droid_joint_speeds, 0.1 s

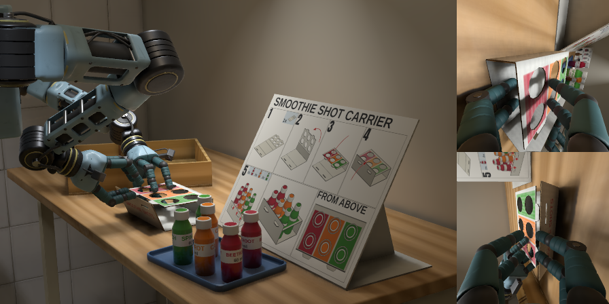R joints 86 -7 -131 122 -156 107 142, 352 14 79, 87 3 -50, -50 -2 -87, 16, tips 19 -20 131, 19 12 128, -19 11 129, -19 -20 131. L joints 61 52 -93 96 -51 36 -82, 439 66 38, 2 -81 -59, 0 -59 81, 46, tips 18 31 131, 19 -31 131, -19 -31 131, -19 32 131. Torso joints 805. Base. Camera -202 -1397 471, 48 85 -21, 87 -50 -3

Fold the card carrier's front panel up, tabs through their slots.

[0.03, -0.01, -0.03, -0.03, -0.06, 0.00, 0.00, 0.76, 0.000, 0.000, 0.000, 0.000, 0.016, 0.012, 0.000, 0.015, 0.012, 0.000, 0.000, 0.000, 0.00, 0.02, 0.01, 0.00, 0.01, 0.01, -0.01, 0.40, 0.000, 0.000, 0.000, 0.000, 0.000, 0.000, 0.000, -0.018, -0.011, 0.000, 0.000, 0.000, 0.000, 0.000, 0.000, 0.00]
